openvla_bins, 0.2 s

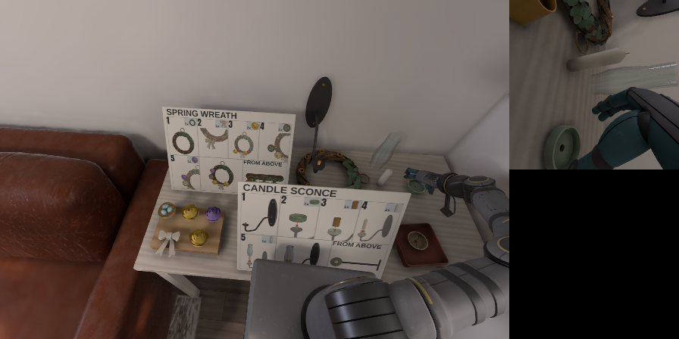R 571 49 846, 34 27 90, -65 -62 43, 77, tips 13 -6 105, 18 84 106, 4 84 106. Base. Camera 777, 0 -58 -82

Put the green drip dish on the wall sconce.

128 128 129 128 128 128 241 128 128 128 128 128 128 128 128 128 128 128 128
